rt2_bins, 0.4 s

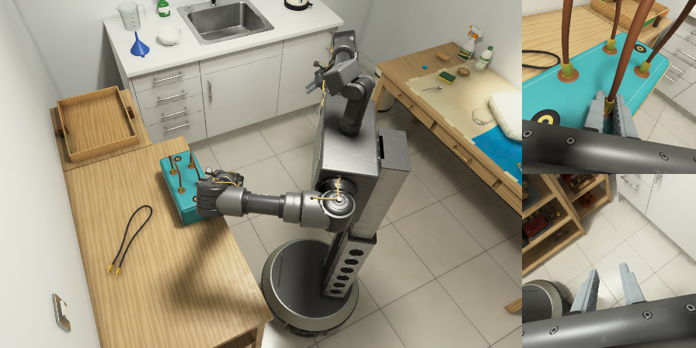R 171 -776 119, 64 9 -77, 15 -99 0, 30. L 591 -32 144, 79 -33 -52, -38 -92 0, 14. Base. Camera 241 893 1428, 6 -62 -78, -99 -15 4

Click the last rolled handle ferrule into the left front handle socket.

0 128 128 128 128 128 128 184 128 128 126 128 129 128 186 128 128 128
